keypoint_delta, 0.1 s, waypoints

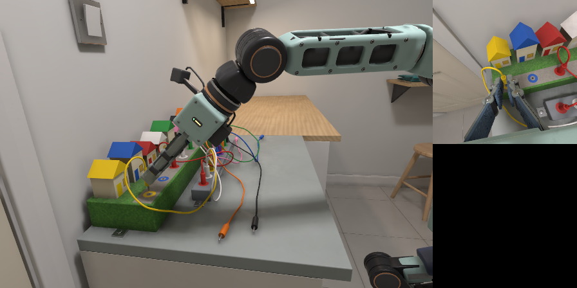R -129 194 443, -69 71 15, 21 0 98, 10. Base. Camera 303, -2 31 95, 100 5 0

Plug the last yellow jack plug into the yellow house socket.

R500516500501500511497500490 B500500500
